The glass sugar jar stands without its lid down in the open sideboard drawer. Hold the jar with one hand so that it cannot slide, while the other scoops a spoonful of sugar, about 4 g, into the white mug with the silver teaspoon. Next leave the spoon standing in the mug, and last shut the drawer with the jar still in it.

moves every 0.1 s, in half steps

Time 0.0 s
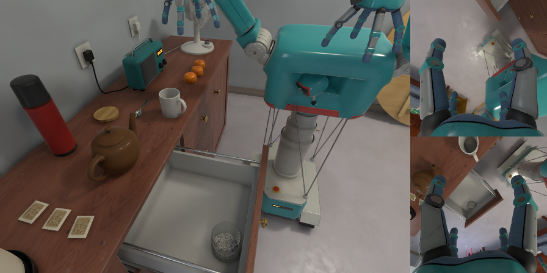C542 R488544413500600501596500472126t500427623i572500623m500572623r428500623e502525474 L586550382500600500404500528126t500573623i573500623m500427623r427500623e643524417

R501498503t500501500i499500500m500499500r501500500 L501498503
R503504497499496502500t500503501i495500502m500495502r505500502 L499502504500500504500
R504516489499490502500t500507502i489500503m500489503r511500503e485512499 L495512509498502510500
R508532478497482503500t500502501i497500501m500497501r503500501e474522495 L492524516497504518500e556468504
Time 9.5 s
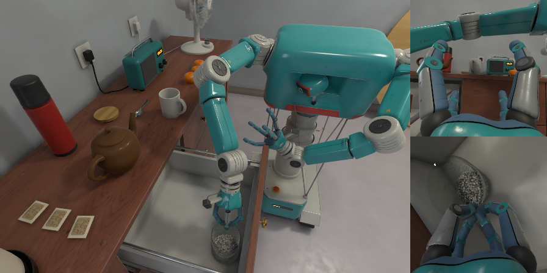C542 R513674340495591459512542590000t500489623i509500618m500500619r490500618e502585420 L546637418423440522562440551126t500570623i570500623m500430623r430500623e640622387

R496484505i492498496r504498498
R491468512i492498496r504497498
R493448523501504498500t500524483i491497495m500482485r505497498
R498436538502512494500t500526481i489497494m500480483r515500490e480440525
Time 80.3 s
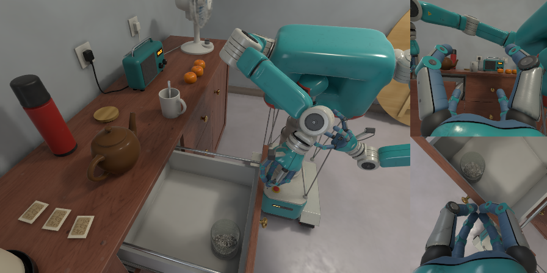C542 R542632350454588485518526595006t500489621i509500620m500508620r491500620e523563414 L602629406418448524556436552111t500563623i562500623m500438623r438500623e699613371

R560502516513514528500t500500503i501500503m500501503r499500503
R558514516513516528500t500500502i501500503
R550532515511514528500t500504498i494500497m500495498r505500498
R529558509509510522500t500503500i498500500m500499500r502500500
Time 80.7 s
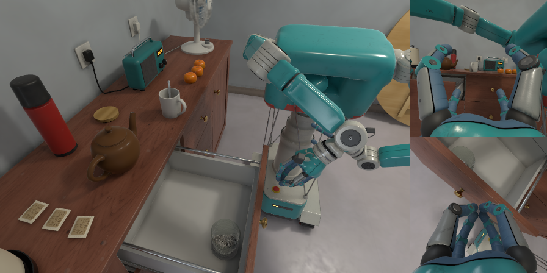C542 R553637353436577498523522595005t500490622i509500622m500508622r491500622e543569408 L602629406418448524556436552111t500563623i562500623m500438623r438500623e699613371

R511576504505508515500t500505498i493500497m500493497r507500497
R500584504505506510500t500501501i500500501m500500501r500500501
R497582503503504508500t500503499i495500498m500495498r505500498
R497578503502502505500m500495498
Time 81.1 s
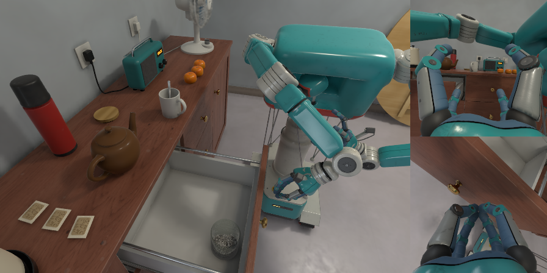C542 R553655354430572503526521594003t500492623i508500622m500508623r492500622e552584405 L602629406418448524556436552111t500563623i562500623m500438623r438500623e699613371

R495572502502502505500t500501499i498500499m500497499r502500499
R497552501500502504500t500502499i496500498m500496498r504500498
R499534502500502504500t500501499i499500499m500498499r502500499
R500514500t500503499i496500498m500496498r504500498
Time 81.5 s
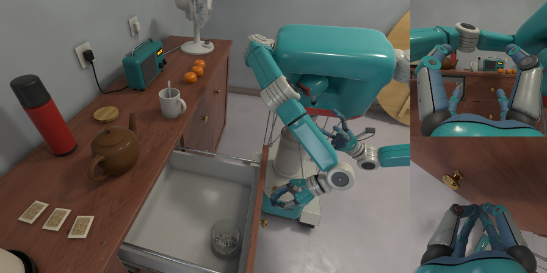C542 R553666354428569505526520594003t500492622i508500622m500508623r492500622e556596405 L602629406418448524556436552111t500563623i562500623m500438623r438500623e699613371

hold
hold
Rt500502499
R497496501t500500501i501500501m500501501r500500501
R487498506
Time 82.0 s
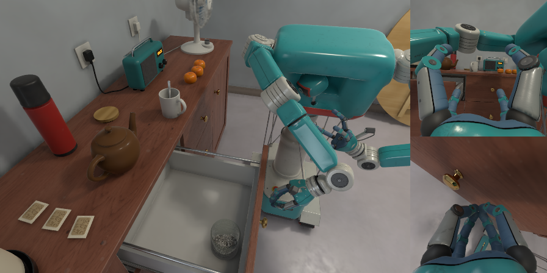C542 R552666354428569505526520594003t500492623i508500623m500508623r492500623e556596406 L602629406418448524556436552111t500563623i562500623m500438623r438500623e699613371

R478498509i500500501
R471496508
R469496509
R463496512
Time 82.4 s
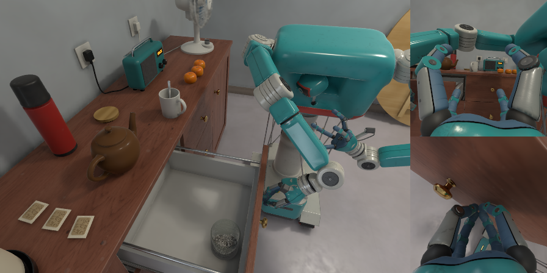C542 R546666356428569505526520594004t500491624i509500624m500509624r491500624e550593405 L602629406418448524556436552111t500563623i562500623m500438623r438500623e699613371

R458496514499500502500
R444498517500502504500
R421502522t500501499i507500503m500498499
R402502527500504506500i509500503r501500499
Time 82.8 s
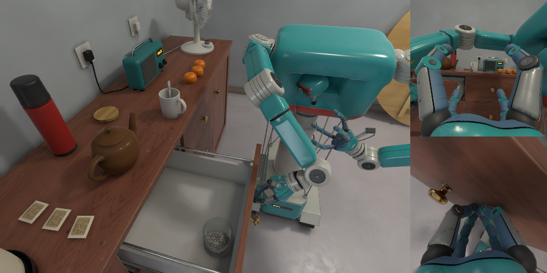C542 R536666359427568505526521594006t500490624i502500621m500510624r491500624e542590405 L602629406418447524556436552111t500563623i562500623m500438623r438500623e699613372

R398502526499504508500t500502499i510500504
R398502526501504509500i511500504m500497499 L499498502
R398500526501502509500i512500505e446480514
R398500528502502507500t500501499i513500505
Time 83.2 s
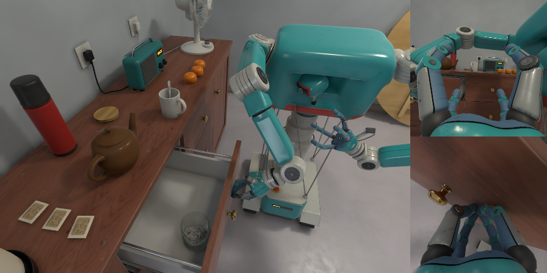C542 R518666364424564506526521594006t500491624i503500621m500510624r491500623e531586407 L602629406418447524556436552111t500563623i562500623m500438623r438500623e699613372

R400498526502504507500i513500505
R400498526501504509500i514500506m500496499
R401498524499502508500i515500506
R403498523499502508500i515500506m500496498e440504524
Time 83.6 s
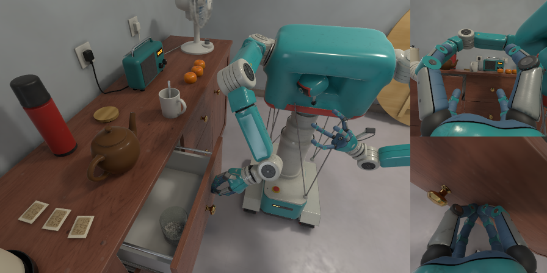C542 R502666369421561508527522594006t500490623i505500622m500510624r491500623e521583410 L602629406418447524556436552111t500563623i562500623m500438623r438500623e699613372

R405498524501504509500i516500506e441508527
R405498524501504509500i516500506e445510526
R405496524501502509500i517500506m500495498e444512528
R407496525501502509500t500502500e449512528
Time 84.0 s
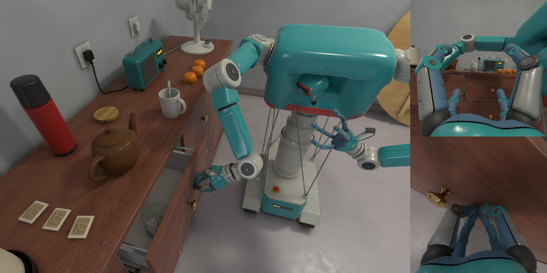C542 R486666373419558509527523594005t500491623i505500622m500509623r491500623e510585415 L602629406418447524556436552111t500563623i562500623m500438623r438500623e699613372

R410496524500502511500i518500506
R419496521
R428494520500502506500i518500507m500495498
R442494517i519500507e468510522
